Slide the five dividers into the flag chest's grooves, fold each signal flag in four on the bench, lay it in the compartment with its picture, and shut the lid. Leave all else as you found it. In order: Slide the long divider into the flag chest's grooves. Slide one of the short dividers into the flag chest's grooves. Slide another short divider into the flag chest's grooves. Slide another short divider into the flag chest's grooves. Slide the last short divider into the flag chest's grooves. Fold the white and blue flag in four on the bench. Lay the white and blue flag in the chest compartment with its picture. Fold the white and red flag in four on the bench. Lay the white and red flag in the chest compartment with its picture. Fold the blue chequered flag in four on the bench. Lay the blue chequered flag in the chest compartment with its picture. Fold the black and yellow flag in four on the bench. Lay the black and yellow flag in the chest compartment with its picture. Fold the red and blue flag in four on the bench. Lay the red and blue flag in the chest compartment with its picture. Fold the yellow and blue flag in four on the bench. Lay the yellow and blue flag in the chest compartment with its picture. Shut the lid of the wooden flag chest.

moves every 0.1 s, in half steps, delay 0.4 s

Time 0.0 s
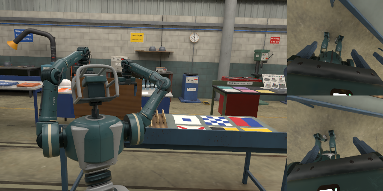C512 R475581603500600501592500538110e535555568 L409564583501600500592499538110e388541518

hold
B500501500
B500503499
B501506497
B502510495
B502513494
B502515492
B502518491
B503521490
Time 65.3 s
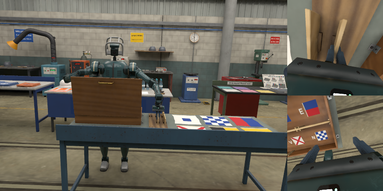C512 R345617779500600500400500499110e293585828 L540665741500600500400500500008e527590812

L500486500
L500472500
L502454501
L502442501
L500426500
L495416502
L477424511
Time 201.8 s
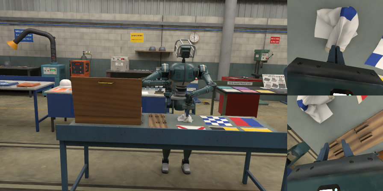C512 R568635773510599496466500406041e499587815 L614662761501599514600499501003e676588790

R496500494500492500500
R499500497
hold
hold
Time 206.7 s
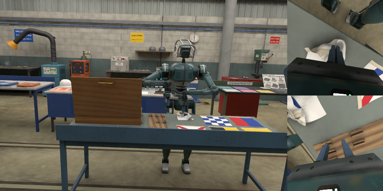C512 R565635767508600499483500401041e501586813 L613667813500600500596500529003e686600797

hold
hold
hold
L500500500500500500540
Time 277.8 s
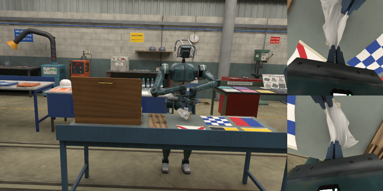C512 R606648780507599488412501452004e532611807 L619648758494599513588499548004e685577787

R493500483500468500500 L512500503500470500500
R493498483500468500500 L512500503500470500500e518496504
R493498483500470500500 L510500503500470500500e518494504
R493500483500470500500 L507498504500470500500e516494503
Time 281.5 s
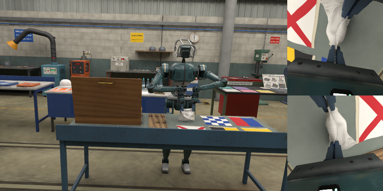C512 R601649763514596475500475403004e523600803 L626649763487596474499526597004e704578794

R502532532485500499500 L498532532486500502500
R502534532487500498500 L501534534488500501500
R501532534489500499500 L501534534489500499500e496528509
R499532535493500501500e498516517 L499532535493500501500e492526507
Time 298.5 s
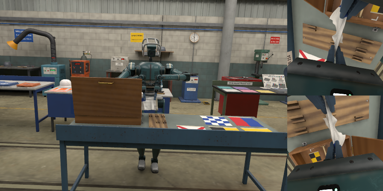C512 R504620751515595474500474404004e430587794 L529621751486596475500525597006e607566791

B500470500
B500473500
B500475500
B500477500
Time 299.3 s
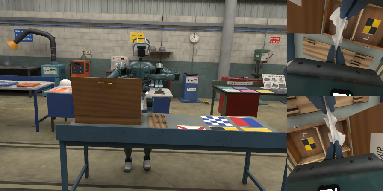C512 R477620750514595474500474404004e403587794 L502621751486596475500525597006e580566790

B500488500
B500491500
B500494500
B500496500
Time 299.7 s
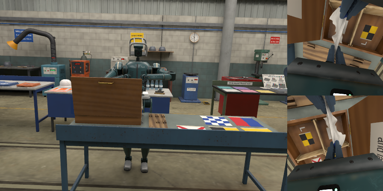C512 R469620750515595474500474404004e395587794 L493621751486596475500525597006e572566790

hold
hold
hold
R501500498500500500500 L501502498
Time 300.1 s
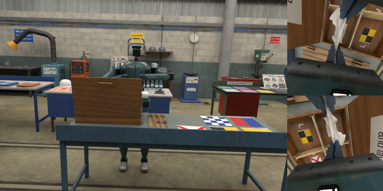C512 R465620750515595474500474404004e390587794 L489621751486596475500525597006e567566790

R498506495498500499500 L498506495498500499500
R496514489497500501500 L497512488496500500500
R496524480495500502500 L496522480496500500500
R495528473493500501500 L495528473493500501500
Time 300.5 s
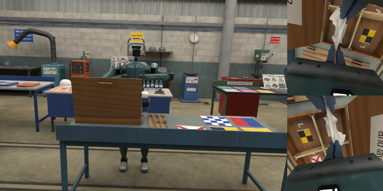C512 R465620750514595474500474404004e390587794 L489621751486596475500525597006e567566790

R493536468491500500500 L492534467491500500500
R491542460489500499500 L490540462488500501500
R491544460488500501500 L490544457487500500500
R491544460488500501500 L492544458487500500500
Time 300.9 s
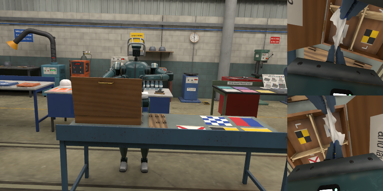C512 R464623748514595472500471404004e390588794 L488623748486595473500528596006e566567790

R493544459488500501500 L491544460487498500500
R494546462488500501500 L492544463487500500500
R496548467489500499500 L494548466488500501500
R498550477489500499500 L496550476490500502500
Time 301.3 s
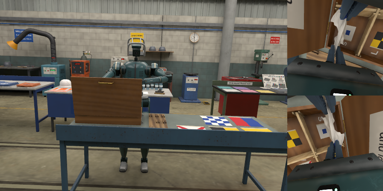C512 R462631740514593465500465406004e390591796 L487632740486593466500535594006e562571789

R499552497 L497550496493500501500e492522503
R502550519 L499550520
R500544536500500500500 L501544534500500500500
R501540543503500499500 L501542543504500500500
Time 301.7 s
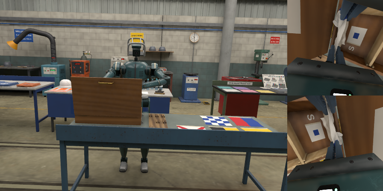C512 R461643731514589457500456410004e392596798 L485643731486589457499544590006e558579789

R500540545507500499500 L500540545507500499500
R500542547509500500500 L502542546509500500500
R500540549513500500500 L502542546513500500500
R501538547518500500500 L500540547516500499500
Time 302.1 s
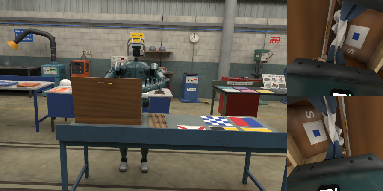C512 R461652734514588455501455411004e391600800 L485652735486588455500545589006e558582790

R500536540518500500500 L500536542518500500500
R501530534515500501500 L500530536516500499500
R500522527513500500500 L501522525512500499500
R499516520509500500500 L500516518509500500490
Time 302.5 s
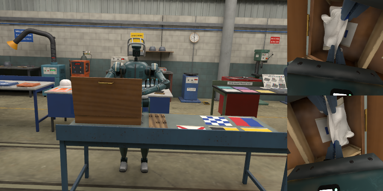C512 R461661744514591461501461408004e389604804 L485661745486591462500539592006e559587792

R500508509504500500500 L500508509506500501500
hold
hold
hold
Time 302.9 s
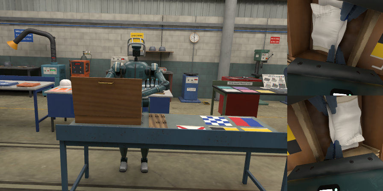C512 R461667752514595473501472404004e389606806 L485668752486595472500528596006e558590793

hold
R500500500500500500513 L500500500500500500512
hold
hold
hold
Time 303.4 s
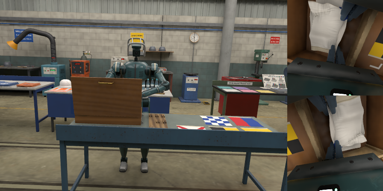C512 R461668753514596474500474403004e389606806 L485669754486596475499526597005e558590793

hold
hold
hold
hold
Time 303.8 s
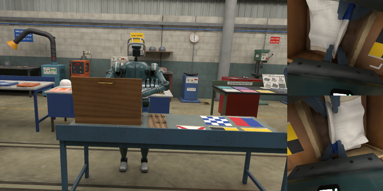C512 R461668753514596474500474403017e389606806 L485669754486596475499526597017e558590793

hold
R500490500 L500490500
R500478500 L500478500
R500464500e491480491 L502466501e508476493
R499454502 L501456503
R497442501 L502442501
R496434498501500503500 L507434499499500497500
R490434488502500505500 L520436490498498495500
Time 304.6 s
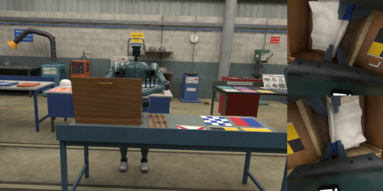C512 R461665753514596474500474403017e389606806 L485666753486596474499526597017e559589793

R483442480500502509500 L534442481500498491500
R477452473499504511500 L544452473501498489500
R476458471501504512500 L549458468501496489500
R478466472501502512500 L544466473501496489500
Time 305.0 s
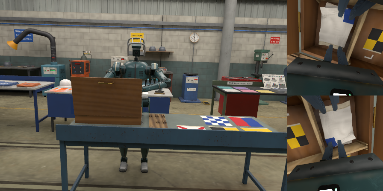C512 R460652753513596474501474403017e387601803 L486653753487596474500526596017e562583792

R482472478500502509500 L540472477500498491500
R486480484499502506500 L528478483499498493500
R490486488500502504500 L520484487500498496500
R495492493 L510492494
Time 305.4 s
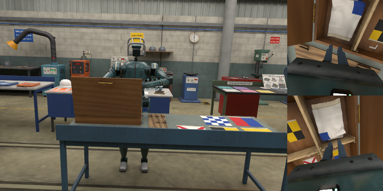C512 R456642747505597474500474403017e387595799 L496642748495596474499526597017e566576791

L504498497501500498500
hold
hold
hold
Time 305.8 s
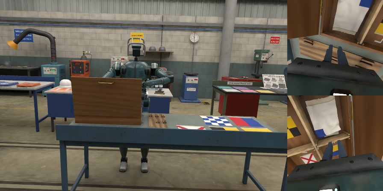C512 R453638744500597474500474403017e388591797 L502638745500597474499526597017e568572792

hold
B500501500
B500503500
B500506500
B500509500
B500512500
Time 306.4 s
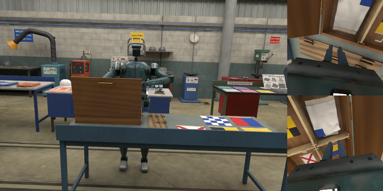C512 R453638744500597474500474403017e389591796 L502638744500597474499526597017e568572791

B500514500
B500516500
B500518500
B500520500
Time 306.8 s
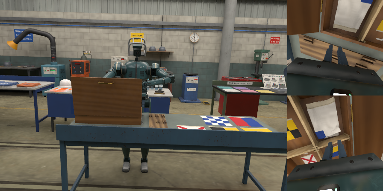C512 R456638744500597474500474403017e391591796 L505638744500597474499526597017e570572791

B500522501
B501525501
B501527500
B500528500
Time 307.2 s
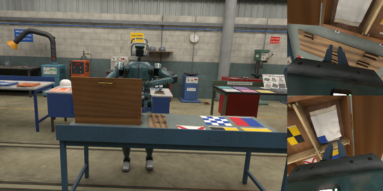C512 R463638744500597474500474403017e398591796 L512638744500597474499526597017e577572792

B500530500
B500531500
B500533500
B500535501
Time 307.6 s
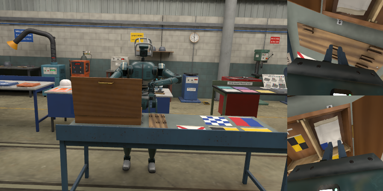C512 R476638744500597474500474403017e412591796 L525638744500597474499526597017e591572792

B500536501
L502500501 B501537500
B501538500
B500538500
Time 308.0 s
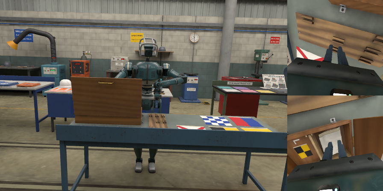C512 R489638744500597474500474403017e422591796 L537638745500597474499526597017e601572792

B500539500
B500540500
B500540501
B500540501
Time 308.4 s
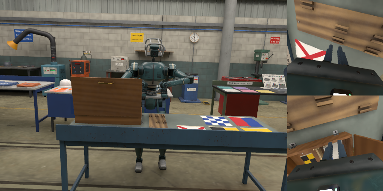C512 R507638744500597474500474403017e443591796 L556638745500597474499526597017e622572792

B501540500
B501539500
B500539501
B500539501
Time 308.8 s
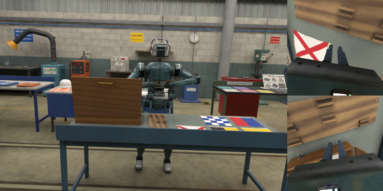C512 R525638744500597474501474403017e460591796 L574638745500597474499526597017e640572792

B500538500
B500537500
B500536500
B501536500
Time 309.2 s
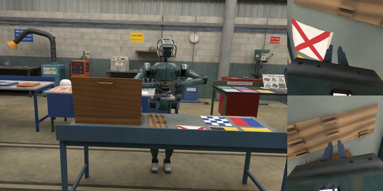C512 R542638744500597474501474403017e478591796 L591638745500597474499526597017e657572792

B501535500
B500532501
B500530501
B500529500
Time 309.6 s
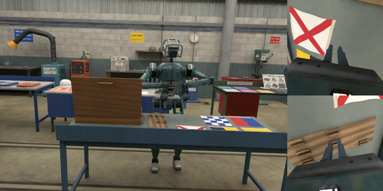C512 R556638744501597474501474403017e490591796 L605638745500597474499526597017e669572793

B500528500
B500526500
B501524500
B501522500
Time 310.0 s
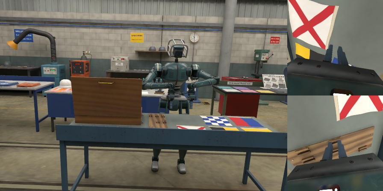C512 R572638744501597474501474403017e507591796 L621638745500597474499526597017e687572793

B500520500
B500517500
B500515500
B500512501
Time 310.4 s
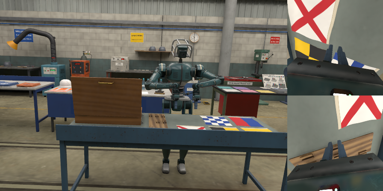C512 R583638744501597474501474403017e518591796 L632638745500597474499526597017e697572793

B500510501
B500508500
B500505499
hold
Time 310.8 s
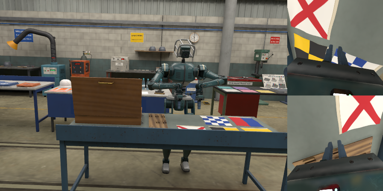C512 R589638744501597474501474403017e523591796 L638638745500597474499526597017e703572793

hold
hold
hold
R501502498500500500533 L501502498500500500533
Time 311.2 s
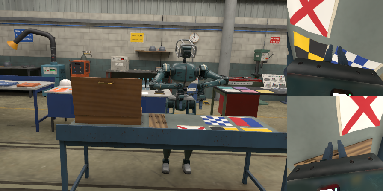C512 R592638744500597474501474403017e527591796 L641638745500597474499526597017e706572793

R500508491498500499500 L500506491498500499500
R499514484496500500500 L498514481496502500500
R497524474495502502500 L497524470496502500500
R498532463493502501500 L496532458493502501500
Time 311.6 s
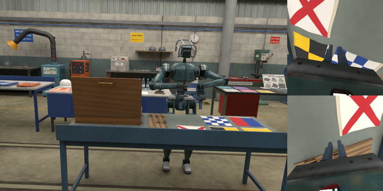C512 R592638744501597474501474403018e527591796 L641638745500597474499526597022e706572793

R497542452491502500500 L495540446490502502500
R496546445489504499500 L494546439488504501500
R495550442487504500500 L493550437487504500500
R496550440487502500500 L494550435487504500500
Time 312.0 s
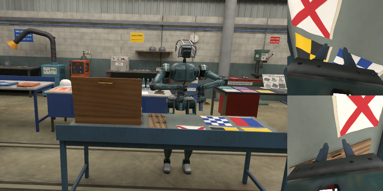C512 R592643739500596471500471404050e529593796 L640643739500596471500529596050e703575792

R497554443488502501500 L495554437488502501500
R496556449488502501500 L494556444490502502500
R498556463 L495554460493502501500
R499550479 L498548477
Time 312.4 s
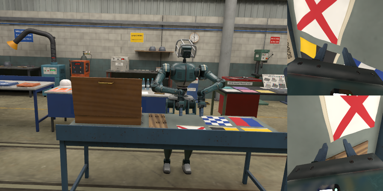C512 R591653726499593463498463407050e534596796 L640654725499593463502537593050e696581791

R501540489498502499500 L499540488
R501530494 L499530493
R502516496 L500516496
L501504498
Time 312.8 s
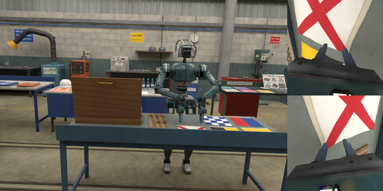C512 R590665718498591458497458409050e542600795 L639665716498591458503542591050e687588791

hold
hold
hold
hold
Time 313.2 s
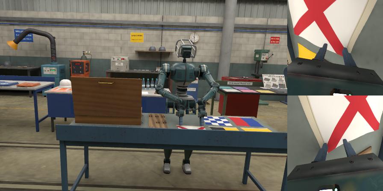C512 R590669717498591458496458409050e544601796 L639669715498591458503542591050e684590791

hold
R500502500 L500502500
R498504499
R501504498 L500502500
R501504498 L501502498
hold
L498502499
L498502499
